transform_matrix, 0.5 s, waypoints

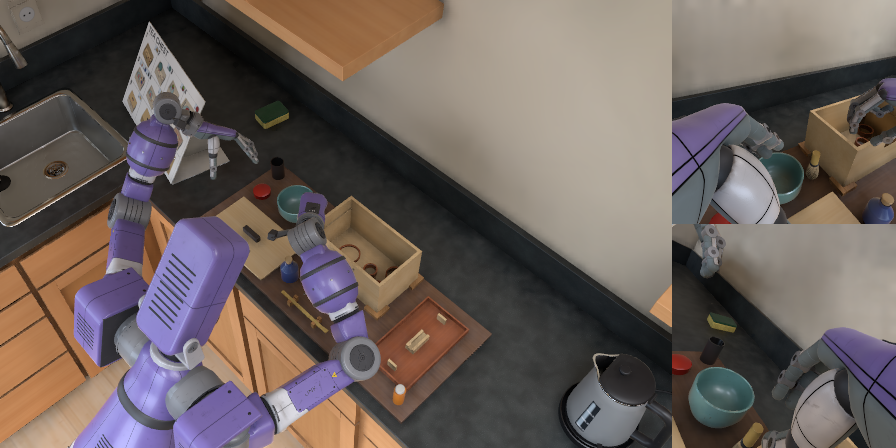R 583 132 192, 24 30 -92, 74 56 38, 29, tips 15 25 124, 24 69 125, 6 69 125, -10 41 66. L 522 346 255, -14 -57 -81, -97 25 0, 96, tips 15 12 123, 21 -106 124, 4 -106 125, -13 -107 122. Base. Camera -142 -720 1596, 43 44 -79, 72 -69 1
right matrix: -0.630 0.737 0.245 0.583 0.772 0.562 0.296 0.132 0.080 0.375 -0.923 0.192; gripper: 0.029; thumb: 0.015 0.025 0.124; index: 0.024 0.069 0.125; middle: 0.006 0.069 0.125; ring: -0.010 0.041 0.066
left matrix: -0.203 -0.968 -0.145 0.522 -0.782 0.250 -0.572 0.346 0.590 -0.003 -0.808 0.255; gripper: 0.096; thumb: 0.015 0.012 0.123; index: 0.021 -0.106 0.124; middle: 0.004 -0.106 0.125; ring: -0.013 -0.107 0.122
base: 0.000 0.000 0.000

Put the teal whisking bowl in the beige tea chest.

right matrix: -0.657 0.716 0.236 0.596 0.753 0.610 0.246 0.209 0.032 0.340 -0.940 0.184; gripper: 0.030; thumb: 0.015 0.024 0.124; index: 0.024 0.070 0.125; ring: -0.010 0.041 0.067
left matrix: -0.203 -0.968 -0.145 0.522 -0.781 0.250 -0.573 0.346 0.591 -0.003 -0.807 0.254
